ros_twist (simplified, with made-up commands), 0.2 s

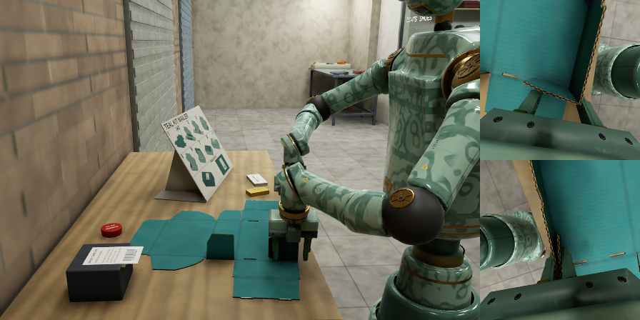R 390 -79 34, 2 26 -96, 100 -2 2, 8. L 406 128 26, 1 -26 -97, -100 0 -1, 61. Base. Camera 476 1043 525, 6 -96 -27, -100 -6 0

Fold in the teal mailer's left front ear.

right_twist: {linear: {x: 0.000, y: 0.000, z: 0.000}, angular: {x: 0.00, y: 0.00, z: 0.00}}
right_gripper: {position: 0.004}
left_twist: {linear: {x: -0.012, y: -0.120, z: 0.002}, angular: {x: 0.04, y: 0.01, z: -0.01}}
left_gripper: {position: 0.048}
cmd_vel: {linear: {x: 0.000, y: 0.000}, angular: {z: 0.00}}
